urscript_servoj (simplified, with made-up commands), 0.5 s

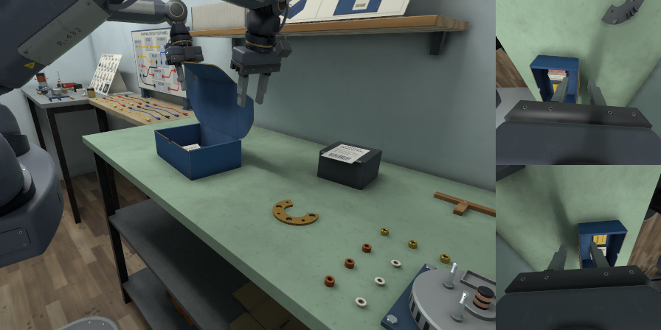R joints 15 49 40 61 -35 80 -69, 603 -163 196, 2 26 -97, -100 0 -2, 45. L joints 15 49 41 61 -35 80 -70, 602 164 197, 2 -26 -97, 100 0 2, 37. Torso joints 545. Base. Camera 171 -731 315, 55 74 -38, 80 -60 0
right: servoj([0.2606, 0.8552, 0.6977, 1.0609, -0.6056, 1.3950, -1.2118])
right: rq_move(150)
left: servoj([0.2663, 0.8581, 0.7109, 1.0601, -0.6159, 1.4012, -1.2138])
left: rq_move(169)
set_torso([0.545])
set_base([0.000, 0.000, 0.0000])

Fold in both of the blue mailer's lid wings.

right: servoj([0.2582, 0.8566, 0.6963, 1.0561, -0.6048, 1.3988, -1.2126])
right: rq_move(255)
left: servoj([0.2652, 0.8592, 0.7104, 1.0569, -0.6156, 1.4038, -1.2145])
left: rq_move(255)
set_base([0.000, 0.000, -0.0001])
